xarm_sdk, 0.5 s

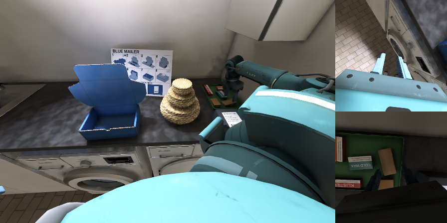R 233 -706 76, -17 -23 -96, -91 40 7, 56. L 443 250 125, 43 4 -90, 10 -99 1, 33. Base. Head -43 44. Camera 90 -56 482, 53 -49 -69, -68 -73 0
right.set_servo_cartesian([232.9, -705.8, 76.1, 176.0, -16.4, -112.5])
right.set_gripper_position(435)
left.set_servo_cartesian([442.6, 249.6, 124.7, 179.5, -25.3, 6.0])
left.set_gripper_position(257)
base.move(0.0, 0.0, 0.0)
head.move(-43.0, 44.0)

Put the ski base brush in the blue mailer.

right.set_servo_cartesian([231.0, -716.5, 71.3, 175.3, -17.6, -113.6])
right.set_gripper_position(458)
left.set_servo_cartesian([442.6, 249.7, 124.9, 179.5, -25.3, 6.0])
base.move(0.0, 0.1, 0.0)
